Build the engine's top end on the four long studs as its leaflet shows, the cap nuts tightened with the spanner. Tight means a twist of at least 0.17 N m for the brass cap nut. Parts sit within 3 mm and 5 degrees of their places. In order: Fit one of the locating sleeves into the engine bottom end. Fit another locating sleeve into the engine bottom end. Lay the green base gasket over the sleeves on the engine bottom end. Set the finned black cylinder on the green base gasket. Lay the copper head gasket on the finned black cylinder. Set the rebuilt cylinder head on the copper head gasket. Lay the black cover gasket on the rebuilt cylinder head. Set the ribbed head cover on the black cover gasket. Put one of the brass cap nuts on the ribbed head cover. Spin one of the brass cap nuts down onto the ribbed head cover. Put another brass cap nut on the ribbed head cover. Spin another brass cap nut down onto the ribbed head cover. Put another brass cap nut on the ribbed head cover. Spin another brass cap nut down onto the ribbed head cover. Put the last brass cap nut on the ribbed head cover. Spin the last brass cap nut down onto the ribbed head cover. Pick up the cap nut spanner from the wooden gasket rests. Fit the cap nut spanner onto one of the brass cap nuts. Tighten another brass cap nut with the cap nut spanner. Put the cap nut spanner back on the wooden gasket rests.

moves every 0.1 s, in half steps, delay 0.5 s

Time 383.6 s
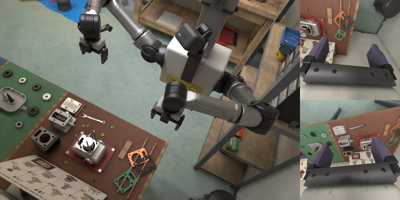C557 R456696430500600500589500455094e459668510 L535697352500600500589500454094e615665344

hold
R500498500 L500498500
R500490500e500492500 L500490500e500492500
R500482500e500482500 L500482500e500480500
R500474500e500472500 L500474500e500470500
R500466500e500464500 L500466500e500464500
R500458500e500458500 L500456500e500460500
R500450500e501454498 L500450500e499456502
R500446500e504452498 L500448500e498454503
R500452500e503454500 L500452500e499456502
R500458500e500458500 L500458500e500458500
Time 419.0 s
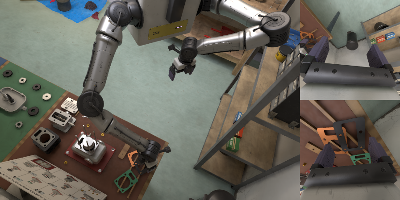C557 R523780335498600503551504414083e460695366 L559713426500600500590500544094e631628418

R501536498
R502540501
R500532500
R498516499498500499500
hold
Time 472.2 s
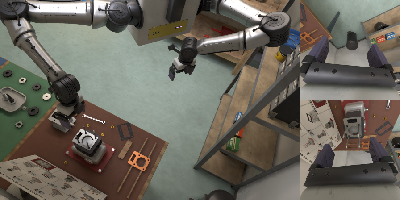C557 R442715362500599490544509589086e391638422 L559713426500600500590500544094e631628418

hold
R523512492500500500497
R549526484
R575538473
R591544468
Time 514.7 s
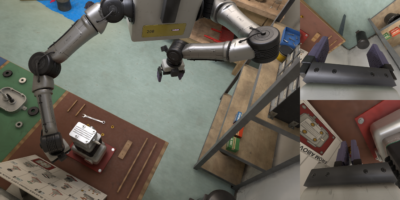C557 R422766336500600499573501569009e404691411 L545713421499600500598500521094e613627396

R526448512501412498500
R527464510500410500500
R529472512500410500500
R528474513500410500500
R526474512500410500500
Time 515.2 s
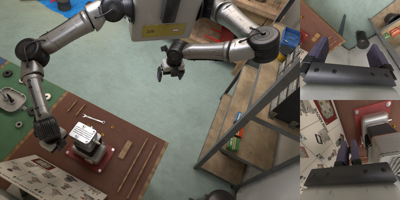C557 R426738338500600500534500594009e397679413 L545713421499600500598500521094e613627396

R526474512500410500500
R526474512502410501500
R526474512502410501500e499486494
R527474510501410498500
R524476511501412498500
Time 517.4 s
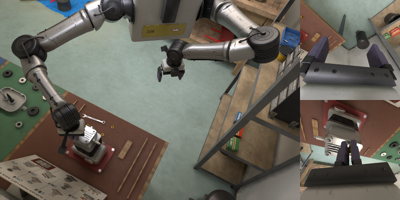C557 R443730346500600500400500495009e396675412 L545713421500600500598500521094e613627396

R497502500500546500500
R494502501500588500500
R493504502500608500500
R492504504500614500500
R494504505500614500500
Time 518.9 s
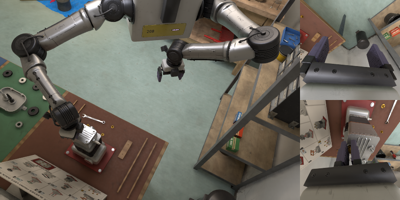C557 R441731348500600499535501594009e395676415 L545713421500600500598500521094e613627396

R507504500501614498500
R507504500501614498500
R507504498500614500500
R505504496500614500500e505510496
R506504495500614500500
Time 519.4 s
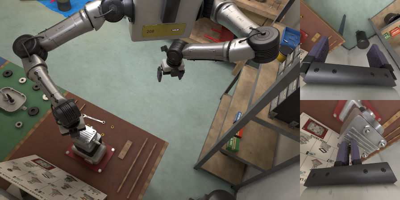C557 R443731349500600500599500516009e395679416 L545713421500600500598500521094e613627396

R505504494500614500500
R503504492498614499500
R500504493498614499500
R500504493501614498500
R499504492501614498500
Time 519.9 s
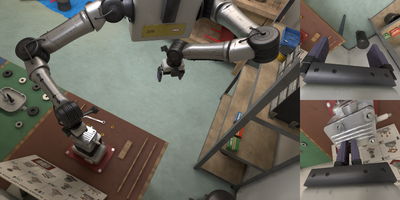C557 R445731349500600500564500423009e397682415 L545713421500600500598500521094e613627396

R498504493500608500500
R498504496500568500500e503504500
R498504499500526500500
hold
hold
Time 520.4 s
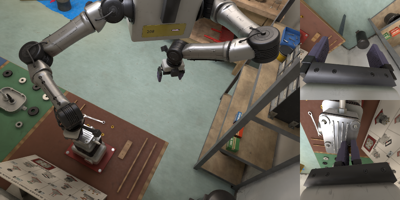C557 R445732347500600500466500406009e399687414 L545713421500600500598500521094e613627396

R500504500500500500510
R500504500500500500508
hold
hold
hold
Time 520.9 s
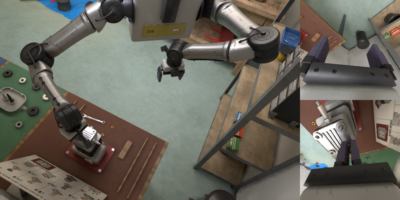C557 R445732346500600500440500420009e399687414 L545713421500600500598500521094e613627396

hold
R500500500500492500500
R500498503500452500500
R501496506500408500500
R500496507500386500500
R500498507498382499500
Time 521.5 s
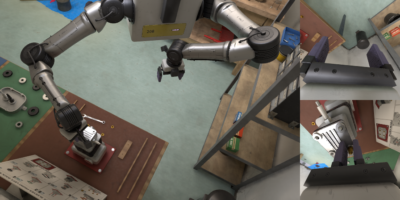C557 R445732346500600500440500420017e400687414 L545713421500600500598500521094e613627396

R498498506500382500500
R496498505500382500500
R495498504500382500500
R495498504500382500500
R494500501500380500500
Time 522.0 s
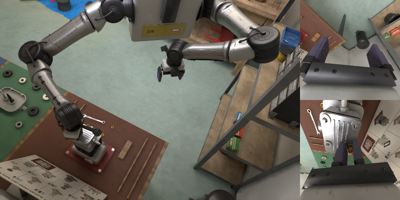C557 R445732348500600500513500401017e398684415 L545713420500600500598500521094e613627396

R496500499500380500500
R496500499500382500500
R496500499500382500500
R497500498500382500500
R498500496500380500500
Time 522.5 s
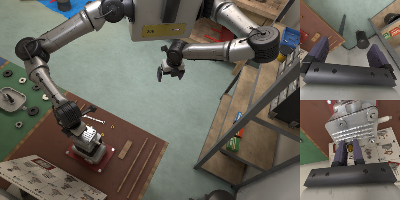C557 R444731349500600500594500465017e396681415 L545713421500600500598500521094e613627396

R498500496500380500500
R500500497499382502500
R500500497499382502500
R502500497500382500500
R502500497500382500500
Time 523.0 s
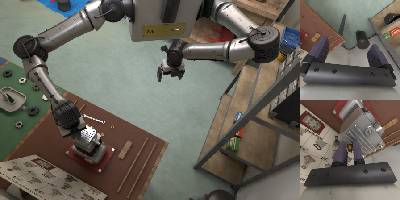C557 R443731348500600500574500567017e396678415 L545713421500600500598500521094e613627396

R503500500500382500500
R500500500500380500500e498486496
R500500500500382500500
R500500500500382500500
R502500501500390500492
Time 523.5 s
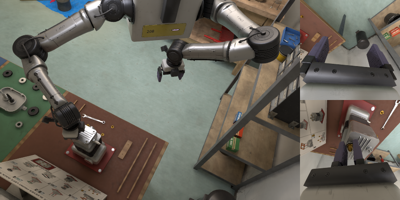C557 R443731347500600500475500597017e396677414 L545713421500600500598500521094e613627396

R502500501500430500500
R500498500500474500500
R500500500
hold
hold
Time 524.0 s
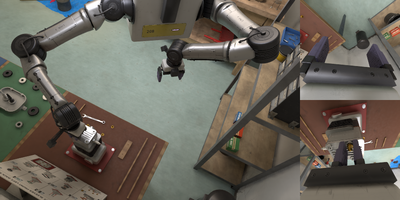C557 R443731347500600500403500524017e396675413 L545713421500600500598500521094e613627396

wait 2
R500500500500548500500
R500500500500596500500
R500500500500616500500
R500500500500618500500
R500500500500618500500
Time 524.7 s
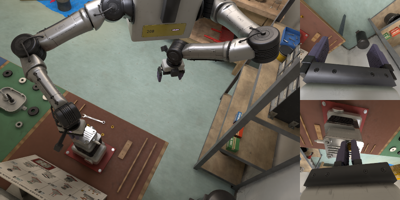C557 R443731347500600500401500513010e395675413 L545713421500600500598500521094e613627396

R500500500500618500500
R500500500500618500500
R500500500500618500500
R500502500500620500500
R500502500500620500500e500502500
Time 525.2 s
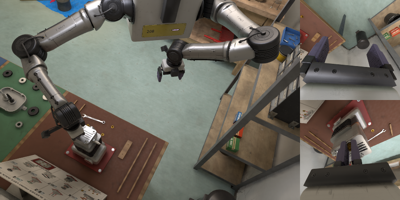C557 R443731347500600500456500590010e396677414 L545713421500600500598500521094e613627396

R500502500500618500500
R500502500500618500500
R500502500500618500500
R500502500500618500500
R500502500500618500500
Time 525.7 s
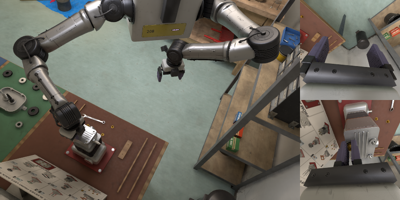C557 R443731347500600500560500580010e396678414 L545713421500600500598500521094e613627396

R500502500500618500500
R500502500500618500500
R500502500500618500500
R500502500500620500500
R500502500498620499500e500506503
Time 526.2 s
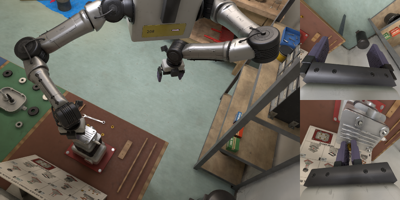C557 R443731348500600500599500485010e397680414 L545713421500600500598500521094e613627396

R500502500498618499500
R500502500500618500500
R500502500501618498500
R500502500500610500507
R500502500500570500500
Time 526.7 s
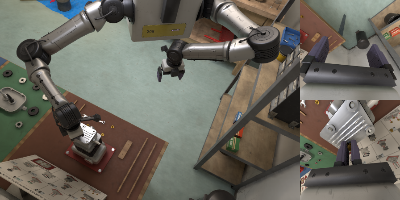C557 R443731347500600500532500405010e397683415 L545713421500600500598500521094e613627396

R500502500500526500500
R500502500500504500500
R500500500
hold
R500498500500492500500
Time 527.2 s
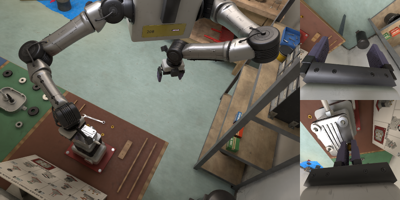C557 R443731347500600500442500419010e398686416 L545713421500600500598500521094e613627396

R500500500500452500500
R500500500500408500500
R500500500500386500500
R500500500500382500500
R500500500500380500500
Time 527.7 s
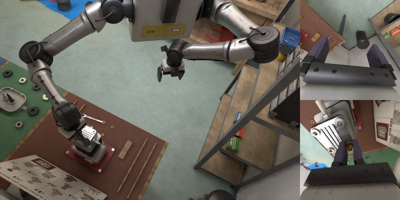C557 R443731347500600500442500419017e398686416 L545713421500600500598500521094e613627396

R500500500500380500500
R500500500500382500500e495482496
R500500500500382500500
R498500499500382500500
R500500500500382500500
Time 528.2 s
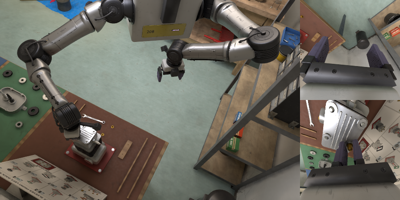C557 R443731347500600500535500406017e397684415 L545713421500600500598500521094e613627396

R500500500500382500500
R500500500500382500500
R500500500500382500500
R500500500500382500500
R500500500500382500500
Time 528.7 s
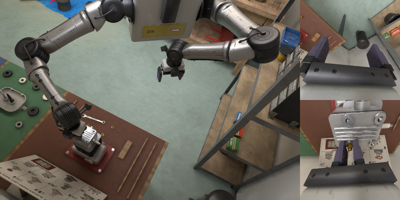C557 R443732347500600500599500488017e396680414 L545713421500600500598500521094e613627396

R500498500500382500500
R500500500500380500500
R500500500500380500500
R500500500500382500500
R500500500500382500500
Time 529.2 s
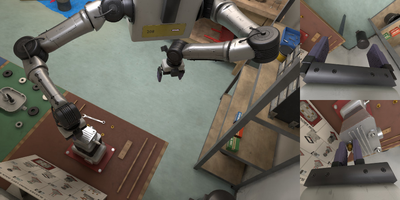C557 R443732347500600500557500582017e396678414 L545713421500600500598500521094e613627396

R500500500500382500500
R500500500498382499500
R500500500498380499500
R500500500500388500492e499486494
R500500500500430500500
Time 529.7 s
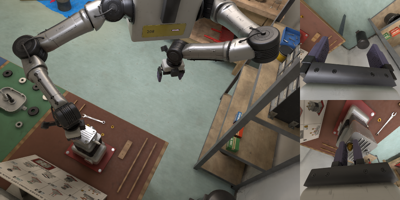C557 R443731347500600500453500588017e396677414 L545713421500600500598500521094e613627396

R498500499500474500500
R500500500
hold
hold
hold
